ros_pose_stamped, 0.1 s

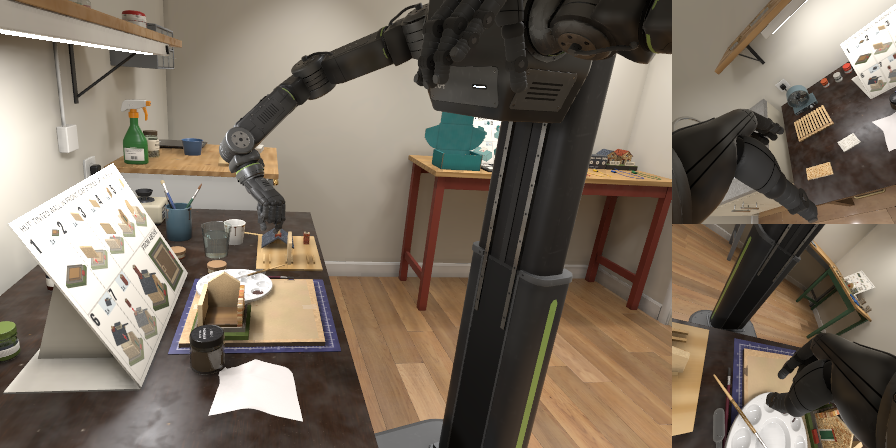R 399 -263 136, 3 2 -100, -62 79 -1, 11, tips 13 23 105, 13 56 105, 6 37 62, -9 34 56, -18 33 50. L 398 374 486, 0 0 -100, -100 0 0, 81, tips 13 10 103, 18 -89 104, 3 -90 105, -11 -90 102, -24 -88 86. Base. Camera 667 704 478, -39 -87 -31, -92 39 7
right_pose: {position: {x: 0.3992, y: -0.2631, z: 0.1361}, orientation: {x: -0.325, y: 0.945, z: 0.003, w: 0.017}}
right_gripper: {position: 0.0109}
right_thumb: {thumb_x: 0.0127, thumb_y: 0.0226, thumb_z: 0.1048}
right_index: {index_x: 0.0131, index_y: 0.0557, index_z: 0.1053}
right_middle: {middle_x: 0.0057, middle_y: 0.0367, middle_z: 0.0619}
right_ring: {ring_x: -0.0087, ring_y: 0.0336, ring_z: 0.0558}
right_little: {little_x: -0.0178, little_y: 0.0330, little_z: 0.0499}
left_pose: {position: {x: 0.3985, y: 0.3739, z: 0.4864}, orientation: {x: 0.707, y: -0.707, z: 0.000, w: 0.001}}
left_gripper: {position: 0.0806}
left_thumb: {thumb_x: 0.0126, thumb_y: 0.0104, thumb_z: 0.1033}
left_index: {index_x: 0.0177, index_y: -0.0891, index_z: 0.1042}
left_middle: {middle_x: 0.0034, middle_y: -0.0896, middle_z: 0.1052}
left_ring: {ring_x: -0.0105, ring_y: -0.0901, ring_z: 0.1021}
left_little: {little_x: -0.0236, little_y: -0.0879, little_z: 0.0857}
base: {forward: 0.0000, left: 0.0000, turn_left: 0.000}

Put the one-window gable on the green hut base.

right_pose: {position: {x: 0.3482, y: -0.3228, z: 0.1357}, orientation: {x: -0.500, y: 0.866, z: 0.001, w: 0.004}}
right_gripper: {position: 0.0106}
right_thumb: {thumb_x: 0.0128, thumb_y: 0.0234, thumb_z: 0.1049}
right_index: {index_x: 0.0130, index_y: 0.0558, index_z: 0.1053}
right_middle: {middle_x: 0.0056, middle_y: 0.0367, middle_z: 0.0620}
right_ring: {ring_x: -0.0087, ring_y: 0.0341, ring_z: 0.0549}
right_little: {little_x: -0.0178, little_y: 0.0333, little_z: 0.0504}
left_pose: {position: {x: 0.3985, y: 0.3738, z: 0.4865}, orientation: {x: 0.707, y: -0.707, z: 0.000, w: 0.002}}
base: {forward: -0.0001, left: -0.0001, turn_left: 0.000}
